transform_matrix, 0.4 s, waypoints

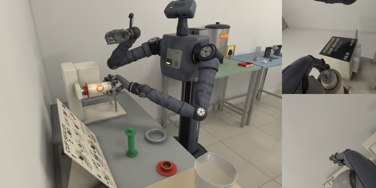R 481 -69 521, 53 85 -1, 85 -53 -2, 96, tips 15 -12 123, 21 106 124, 4 106 125, -13 107 122, -28 104 102. L 558 -104 241, 81 -52 -29, 18 68 -71, 50, tips 14 -15 124, 23 -79 125, 6 -80 126, -10 -43 56, -22 -42 51. Base. Camera 1046 812 634, -57 -72 -40, -77 63 -2
right matrix: 0.021 0.846 0.533 0.481 -0.007 -0.532 0.846 -0.069 1.000 -0.021 -0.005 0.521; gripper: 0.096; thumb: 0.015 -0.012 0.123; index: 0.021 0.106 0.124; middle: 0.004 0.106 0.125; ring: -0.013 0.107 0.122; little: -0.028 0.104 0.102
left matrix: -0.561 0.184 0.807 0.558 -0.518 0.683 -0.515 -0.104 -0.646 -0.707 -0.288 0.241; gripper: 0.050; thumb: 0.014 -0.015 0.124; index: 0.023 -0.079 0.125; middle: 0.006 -0.080 0.126; ring: -0.010 -0.043 0.056; little: -0.022 -0.042 0.051
base: 0.000 0.000 0.000

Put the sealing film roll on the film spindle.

right matrix: 0.020 0.846 0.532 0.481 -0.007 -0.532 0.847 -0.069 1.000 -0.020 -0.005 0.521
left matrix: -0.558 0.185 0.809 0.567 -0.519 0.682 -0.515 -0.106 -0.647 -0.707 -0.285 0.240; gripper: 0.036; thumb: 0.015 -0.027 0.123; index: 0.022 -0.073 0.125; middle: 0.006 -0.074 0.125; ring: -0.010 -0.043 0.055; little: -0.021 -0.041 0.052
